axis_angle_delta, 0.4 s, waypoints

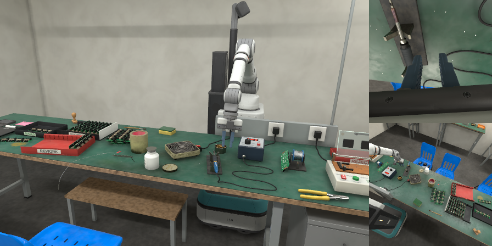R -12 -670 109, -4 -21 -98, 98 16 -7, 25. Base. Camera 86 -1833 569, -24 92 -30, 97 25 0

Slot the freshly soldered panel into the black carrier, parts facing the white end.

position: 14.8 6.8 2.0; rotation: 0.26 0.87 -0.42 15.1; gripper: 2.4
base: 0.0 0.0 0.0
